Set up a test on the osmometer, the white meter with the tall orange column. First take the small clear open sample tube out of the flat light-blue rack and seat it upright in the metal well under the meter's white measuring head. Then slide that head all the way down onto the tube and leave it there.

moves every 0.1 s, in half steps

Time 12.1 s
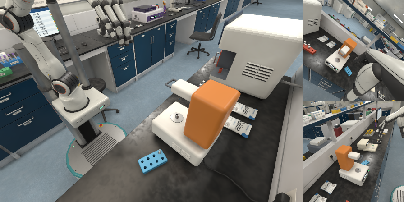C544 R463549396499600499577500436136t521485675i530648677m506649678r482650673l460647646e347538426

R498500499
Ri499500500m500498500
Ri497500500m500473498r500485502l500497502
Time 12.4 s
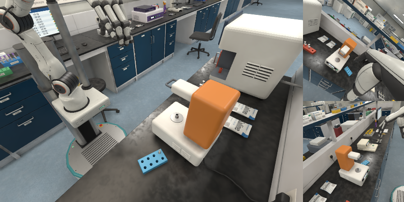C544 R463549396499600499577500436136t521485675i530648677m506649678r482650673l460647646e347538426

Ri494500500m501437479r501441491l502469509
Ri493500499m502423446r502417458l509424494
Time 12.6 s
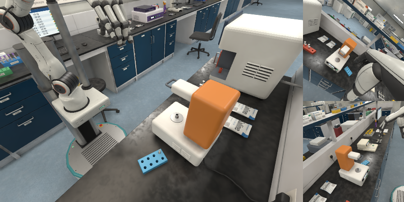C544 R463549396499600499577500436127t521485675i527648677m506616673r482626674l461638650e347538426

Rm503446439r503430425l510414454
Rm502478457r502469435l506446436
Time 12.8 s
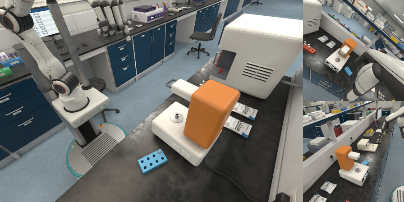C544 R463549396499600499577500436100t521484675i522644678m508567628r484562629l468569637e347538426

Rm501495484l501487452
Rm500498491r501500491l499502479
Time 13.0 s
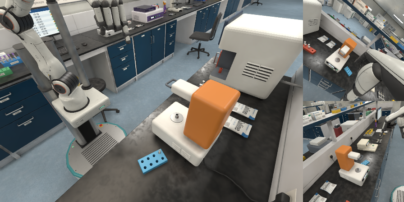C544 R463549396499600499577500436097t521484675i522643678m509562612r485557597l469554593e347538426

Ri500501500m500500494r501500497l501502491
R500504496501502498500t500506501i500496500
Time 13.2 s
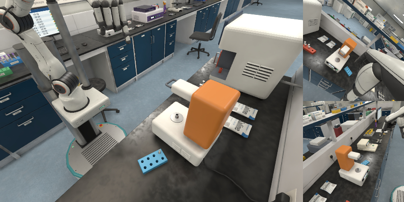C544 R463549396499600499577500436097t521484675i522643678m509561607r486557595l469555587e347538426

R502510490502504496500t500511501i500490500l501500498
R508526479503510495500t500513501i500488500
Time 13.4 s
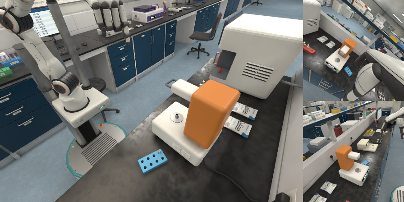C544 R464550395500600500576500435088t522491676i522638678m509562606r486557594l470556585e346538426

R513540468502516490500t500513500i500489499
R519558460503522484500t500512500i500488500
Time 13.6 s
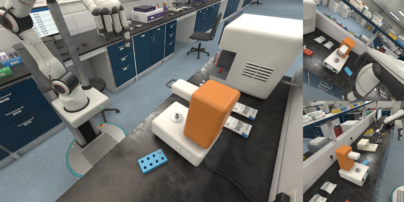C544 R465554392503600501572498431076t522499677i522630678m509562606r486557594l470556585e345539427

R522568453505526480500t499512500i499488500
R525576447505528480500t500513500i500487500
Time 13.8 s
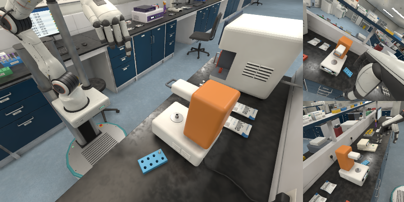C544 R468562387510599502565495424064t521507677i522622678m509562606r486557594l469555585e342539429

R523576447505528480500t500512500i500488500
R525576447503530479500t500511500i500488500
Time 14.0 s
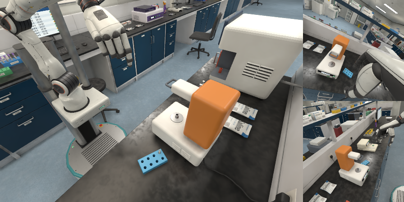C544 R471570382517598503557493418052t521515677i522613678m509562606r486557594l469555585e341540430

R525578447503530479500t500510500i500488500
R525578447503530479500t500510500i500488500
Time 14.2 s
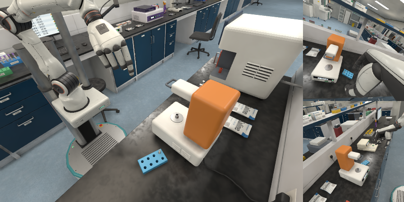C544 R475579376525597503547490412042t521521677i522606678m509562606r486557594l469555585e341540431

R525578447503530479500t500510500i500488500
R525578447503530479500t500510500i500488500
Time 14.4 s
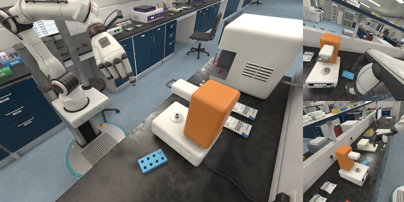C544 R478587371532595501536489407032t521527677i522599678m509562606r486557594l469555585e343539431

R524576449503530479500t500510500i500489500
R525578447503530479500t500511500i500495500
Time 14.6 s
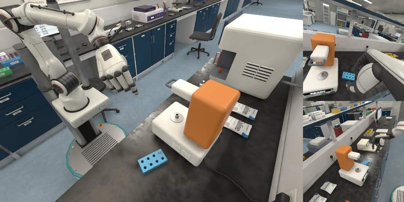C544 R481595365539592499525489404022t521533677i522591678m509562606r486557594l469555585e345539431

R526578448503528479500t500511500i500497500
R526580450503530479500t500502499i500495499m500500499r500500499l501500499
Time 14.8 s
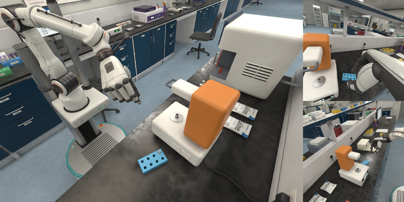C544 R484604359546589497514489402014t521541677i522590678m509562606r486557594l469555585e350538430

R526578450503530479500t501510497i502486496m500500496r500501497l501500497
R526578450503530479500t500503500i499500500m500499500r499500500l501500500
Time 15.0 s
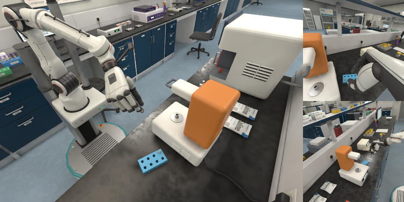C544 R487612354552585493502490400009t522543676i523583677m509562604r486557593l470556584e356537428

R526576450503530479500t500507499i500496499m500500499r500500499l500500499
R526578450503530479500t499496502i498508502m500500502r500500502l500500502
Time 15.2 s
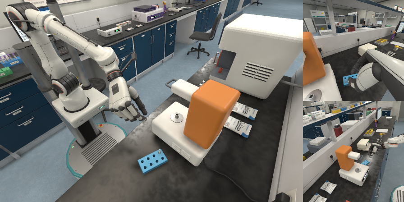C544 R490621348557582489491492401005t522547676i522583677m509561604r486557593l470555584e363536425

R527578451505530480500t499498501i499505501l500500501
R525570456504526482500t500498501
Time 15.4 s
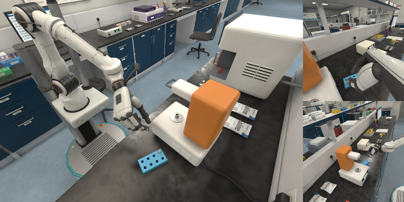C544 R494629343561578484480496402008t521545676i522586678m509562605r486557594l470555585e372536421

R522560462501524483500
R516546470501518487500
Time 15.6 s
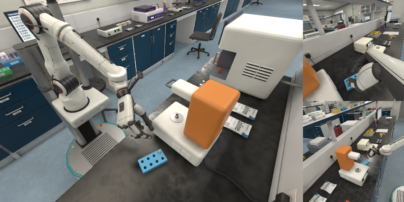C544 R496636338564574480471499404009t521545677i522587678m509562605r486557594l470555585e380537418

R508528482502512492500
R502512490500508496500
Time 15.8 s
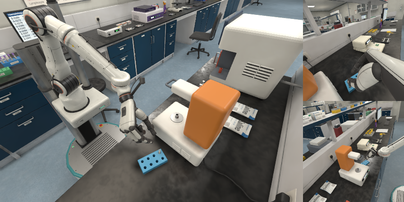C544 R498640336565572478467501406009t521545677i522587678m509562605r486557594l470555585e384538416

hold
R500500500
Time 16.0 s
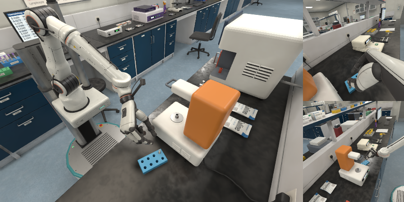C544 R498640335565572477466501406009t521545677i522587678m509562605r486557594l470555585e385538416

hold
Ri500501500m499500500
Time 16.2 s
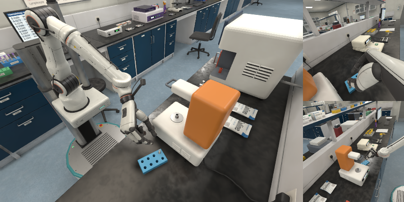C544 R498640336565572476466500406008t521545677i522587678m508562606r486557594l470555585e386538416

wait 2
R496496500i500501500
hold
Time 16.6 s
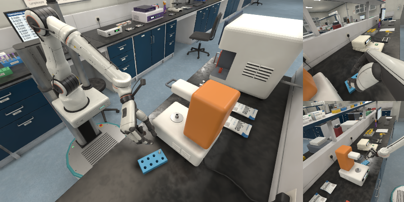C544 R498640336565572476466500406008t521545677i522587678m508562606r486557594l470555585e385538416

hold
R498498499i501501500
Rm499500500
R498500499
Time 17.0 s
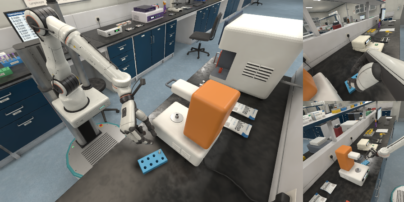C544 R498640335565572476466500406008t521545677i524587678m508562606r486557594l470555585e385538416

R498510499e500512500
R497526501e500528500
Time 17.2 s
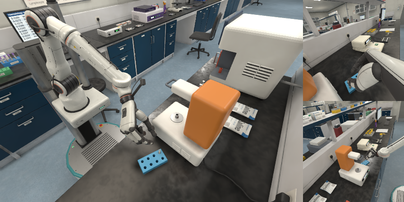C544 R498641335565572476466500406009t521545677i524587678m507562606r486557594l470555585e385539416

R497540501m499499500e500540500
R498548499e503544499
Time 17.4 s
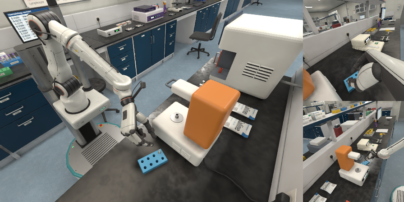C544 R498646336565572476466500406008t521545677i524587678m507562606r486557594l470555585e385543416

R498550499i500501501e504544497
R497546501i501501501e503542499
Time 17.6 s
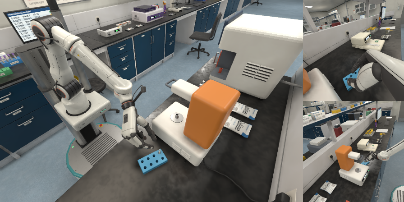C544 R498651335565572476466500406008t521545677i524587678m507562606r486557594l470555585e386548415

R497538501e499540502
R498526499i501501500e492538503
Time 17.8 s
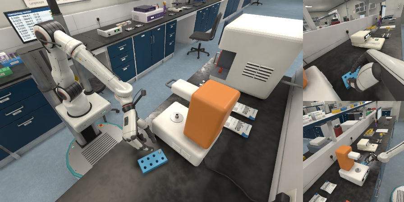C544 R498656336565572476466500406008t521545677i525588678m507562606r486557594l470555585e386553415

Re492524503
Rm499500499
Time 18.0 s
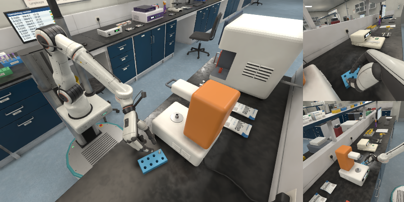C544 R498658335565572476466500406009t521545677i525588678m507562606r486557594l470555585e385556416

Ri499500500
hold
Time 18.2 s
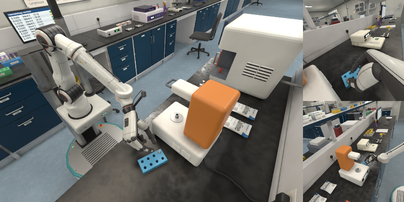C544 R498657335565572476466500406009t521545677i525588678m506562606r486557594l470555585e385556416

hold
R497500501i500501500
Rm499500500
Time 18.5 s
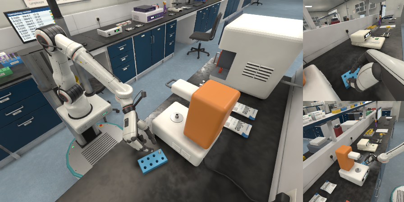C544 R498658335565572476466500406008t521545677i525588678m506562605r486557594l470555585e385556416

Ri501501500
Rm499500500
Rm499500500
Rm499500500
R504504500i501501500m499500500
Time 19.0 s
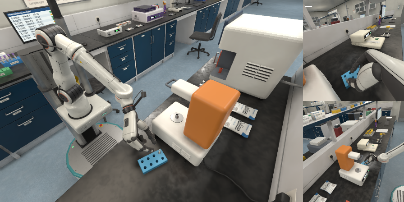C544 R498657335565572476466500406008t521545677i526587678m505562606r486557594l470555585e385556416

R509512500m499500500
R516520499m498500500
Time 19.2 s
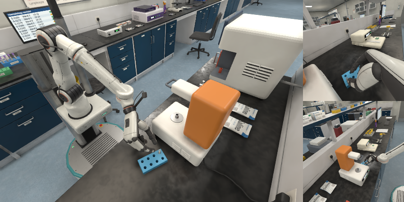C544 R499659335565572476466500406008t521545677i527587678m504562606r486557594l470555585e387556415

R521526497
R522526495i501501500
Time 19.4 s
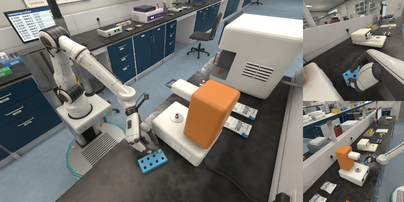C544 R501662335565572476466500406009t521545677i528587678m503562606r486557594l470555585e390557414

R518520495m499499499
R512516497i501501500m498499499
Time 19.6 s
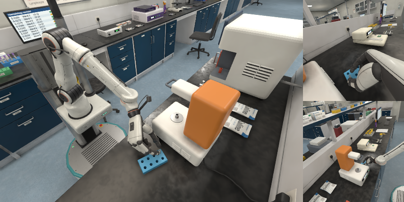C544 R504664334565572476466500406008t521545677i529587678m503562606r486557594l470555585e394558413

R511510496
R505504498i501501500m498500500
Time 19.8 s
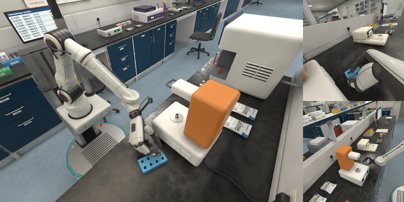C544 R505666334565572476466500406008t521545677i529587678m502562606r486557594l470555585e396559412

R498500499
hold
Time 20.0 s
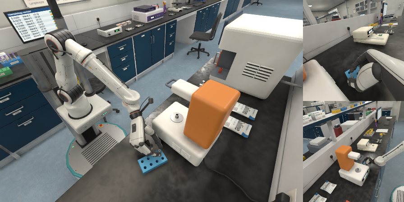C544 R505666334565572476466500406008t521545677i530587678m502562606r486557594l470555585e396559412

Rt500503500i499504500
Rt500505500i499502500
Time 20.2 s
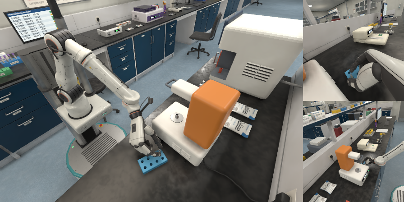C544 R505666334565572476466500406008t521546677i530587678m502562606r486557594l470555585e396559412

Ri499503500
Rt500504500i499503500
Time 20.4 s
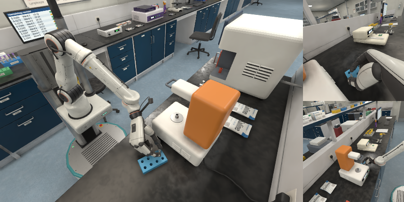C544 R505666334565572476466500406005t522549677i530589678m502562606r486557594l470555585e396559412

Rt500504500r499500500
Rt500504500
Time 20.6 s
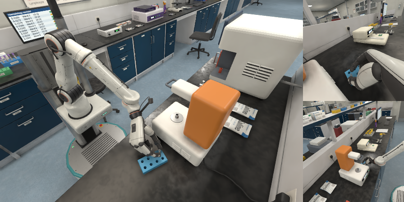C544 R505666334565572476466500406004t522551677i530591677m502562606r486557594l470556585e396559412

Rt500504500i499508501
Rt500504500
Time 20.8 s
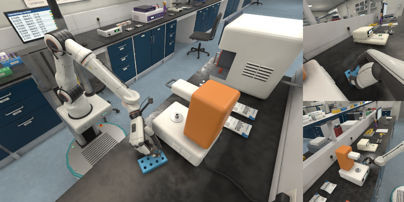C544 R505666334565572476466500406002t522554677i530593678m501562606r485557594l470556585e396559412

Rt499504500i499507500
Rt499504500i499505500
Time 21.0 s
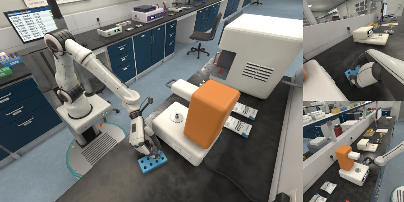C544 R505666334565572476466500406003t522556677i530599678m501562605r485557594l470556585e396559412

Rt500502500i499504500
Rt501501499i500499500m500500498r500500498l501500499
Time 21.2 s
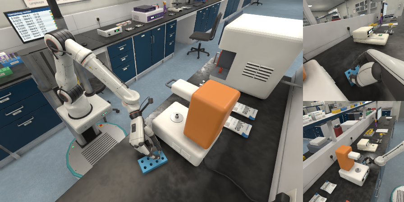C544 R505666334565572476466500406002t521558677i530602678m501562605r485557594l470556585e396559412

Rt500501500i499503500m499500500r500500499l501500500
Rt500501500i499500500r500499500
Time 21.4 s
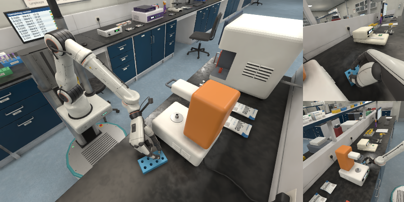C544 R505666334565572476466500406002t522559676i530602678m501562604r485557593l470556584e396559412

Rm500500501r500500501
Rt500501500i499500500
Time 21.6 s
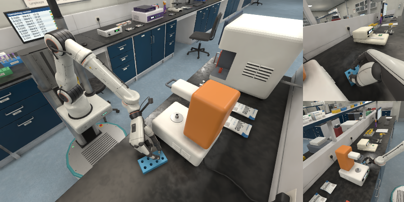C544 R505666334565572476466500406002t522559677i530603678m501561605r485557594l470555585e396559412

Ri499499500
hold
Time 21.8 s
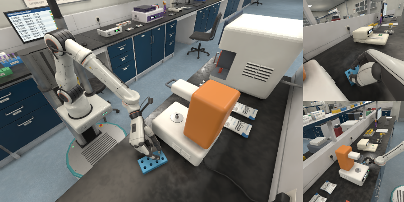C544 R505666334565572476466500406002t522560677i530604679m501561605r485557594l470555585e396559412

Ri500499500
hold
Rt500501499i500501499m500501499r500500499l500500499
Rt500503499i500499499m500500496r500500496l501500496
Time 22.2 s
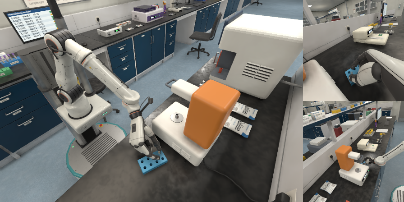C544 R505666334565572476466500406002t522560676i530604678m501561605r485557594l470556585e396559412

Rm500499495
Rt500502499m500499495r500500496l501501496
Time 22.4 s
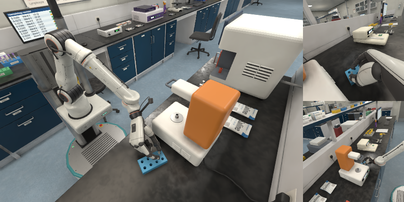C544 R505666334565572476466500406000t522562676i530604678m502561602r485557591l470556582e396559412

Ri498499500m500499495r500501496l501501496
Ri497499500m500500496r500501496
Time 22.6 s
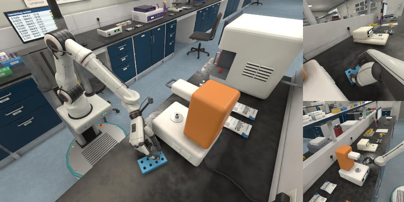C544 R505666334565572476466500406000t522563675i529603678m502561599r485557588l470557579e396559412

Ri496500500m500500496r499501496l500501497
Ri497500500m500501497r499501497l500501498
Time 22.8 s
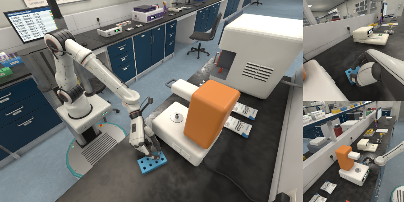C544 R505666334565572476466500406000t522563675i527603678m502561597r485558586l470557577e396559412

Ri498500500r499502498
Ri498500500m500502498
Rr500501499
hold
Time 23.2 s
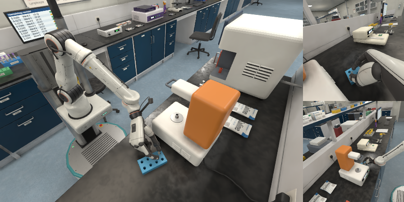C544 R505666334565572476466500406000t522563675i524603678m502563594r485559584l469558576e396559412

Ri499500500
hold
hold
Ri499499500
hold
Ri499499500
Ri499499500
hold
Ri499499500
hold
hold
hold
Rr500501500
hold
Rm501500500
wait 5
Rm501500501
hold
hold
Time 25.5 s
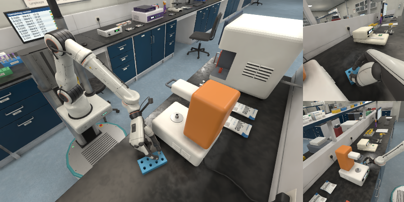C544 R505666334565572476466500406000t522563675i522603678m505562594r485559584l469558576e396559412

hold
hold
Rm501500500
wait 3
Ri500499500
Rm501500500
hold
Rt499495502i499499500m501500512r500498510l500498509
